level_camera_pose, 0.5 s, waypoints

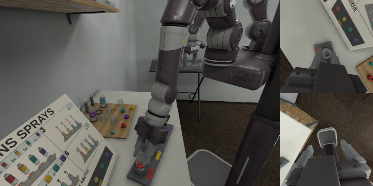R 337 265 975, 0 100 0, 80 0 60, 94. L -5 391 325, -33 90 -28, -66 0 75, 31. Base. Camera 1284, -1 44 90, 100 3 0
R584566494500600500580500560094 L499598331467590472434500575031 B500500500

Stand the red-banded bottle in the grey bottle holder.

L499598331468590472434500575050
